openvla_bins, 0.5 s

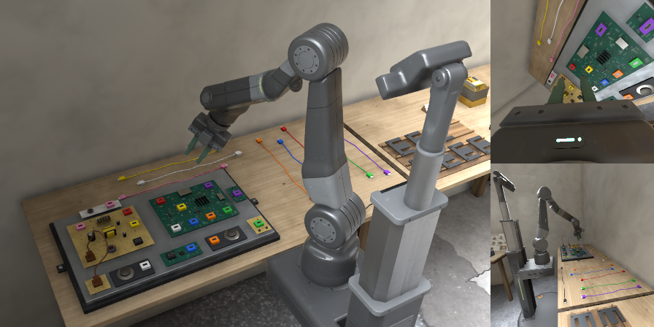R -147 -25 1678, -52 66 55, 80 60 3, 30. Base. Camera 1206, 2 -79 -61

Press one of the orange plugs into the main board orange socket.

176 91 202 183 105 110 69 128 128 128
